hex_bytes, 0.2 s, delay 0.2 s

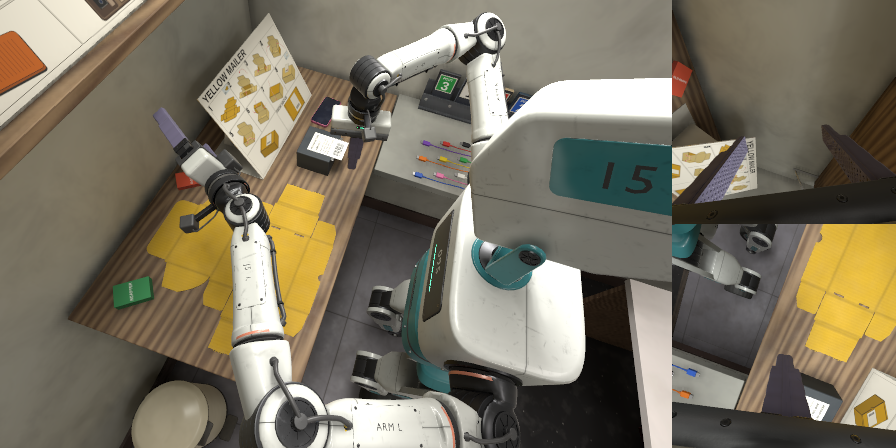R 103 671 536, 0 100 0, -100 0 8, 0. L -254 516 458, -59 17 79, -40 -91 -11, 108. Base. Camera 874, 8 88 47, 100 -9 0

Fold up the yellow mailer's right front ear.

87582F8BE800805A70FFF6896D77AE8225F1C09280800800800
